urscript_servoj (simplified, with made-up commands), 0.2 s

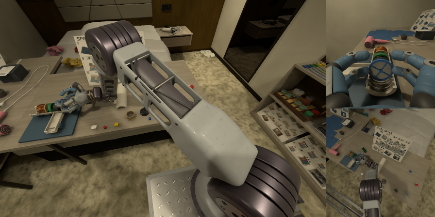R joints -35 65 83 120 68 -63, 813 611 96, 2 100 -7, 100 -2 0, 38, tips 19 -27 131, 18 27 131, -18 31 132, -18 -31 132. Torso joints 394. Base. Camera 292 175 559, 62 -12 -78, -20 -98 0
servoj([-0.6061, 1.1394, 1.4517, 2.0894, 1.1915, -1.1013])
rq_move(178)
set_thumb([0.019, -0.027, 0.131])
set_index([0.018, 0.027, 0.131])
set_middle([-0.018, 0.031, 0.132])
set_ring([-0.018, -0.031, 0.132])
set_torso([0.394])
set_base([0.000, 0.000, 0.0000])

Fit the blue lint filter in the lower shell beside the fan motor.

servoj([-0.6071, 1.1501, 1.4441, 2.0957, 1.2005, -1.1075])
set_middle([-0.018, 0.003, 0.116])
set_ring([-0.018, -0.002, 0.116])
set_base([0.000, 0.000, -0.0001])
